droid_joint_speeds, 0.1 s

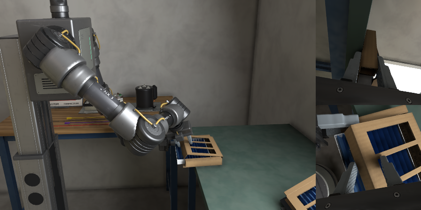R joints 45 15 -67 90 -51 -43 43, 520 27 46, 34 44 -83, 94 -19 29, 46. L joints 8 17 -63 74 48 8 -61, 529 123 14, 97 -24 3, -3 -1 100, 29. Torso joints 844. Base. Camera 340 -1095 602, 5 95 -31, 100 -6 -2

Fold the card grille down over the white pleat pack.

[-0.02, 0.00, -0.02, 0.11, -0.01, -0.17, 0.08, 0.64, 0.00, 0.01, 0.00, 0.01, 0.00, 0.00, 0.00, 1.00, -0.002, 0.000, 0.000, 0.00]
